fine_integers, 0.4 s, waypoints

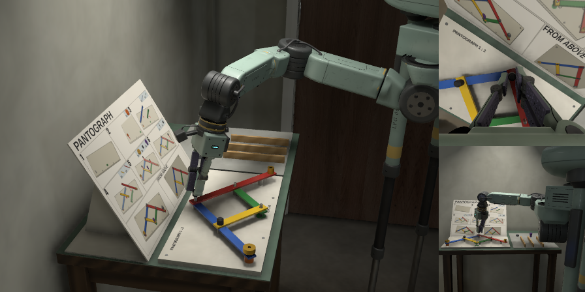R 831 -183 68, 24 -7 -97, -29 -96 -1, 14. Base. Camera 1481 759 706, -55 -72 -42, -79 61 0
83072,-18272,6800,30540,-4521,3860,1413,0,0,0

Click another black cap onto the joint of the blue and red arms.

83092,-18279,5579,30539,-4531,3857,0,-3,-5,0
